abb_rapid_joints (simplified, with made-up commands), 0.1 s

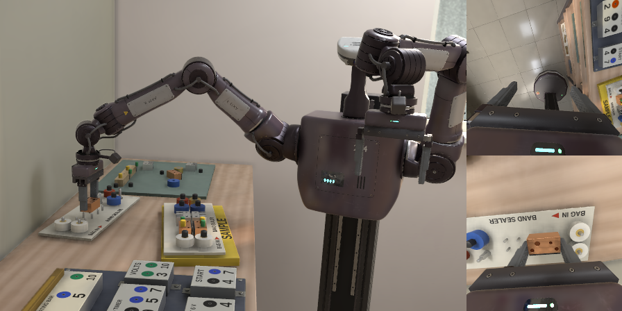R joints -31 142 -57 75 15 56 26, 332 -710 69, 0 1 -100, 98 22 0, 60. L joints 157 5 -143 76 -84 72 130, 494 136 318, 0 0 -100, 0 -100 0, 110. Torso joints 612. Base. Camera 1528 207 560, -91 -36 -22, -37 93 5
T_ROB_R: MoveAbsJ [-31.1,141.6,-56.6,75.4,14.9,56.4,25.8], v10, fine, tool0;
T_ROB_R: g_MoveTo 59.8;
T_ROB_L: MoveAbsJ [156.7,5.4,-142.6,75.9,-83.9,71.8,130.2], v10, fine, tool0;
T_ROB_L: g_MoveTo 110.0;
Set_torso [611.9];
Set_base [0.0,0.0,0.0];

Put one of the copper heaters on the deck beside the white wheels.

T_ROB_R: MoveAbsJ [-31.4,141.2,-56.3,75.7,14.7,55.6,25.7], v80, fine, tool0;
T_ROB_R: g_MoveTo 50.0;
T_ROB_L: MoveAbsJ [156.7,5.7,-142.5,76.1,-83.8,71.7,130.2], v20, fine, tool0;
Set_base [-0.2,-0.1,0.0];
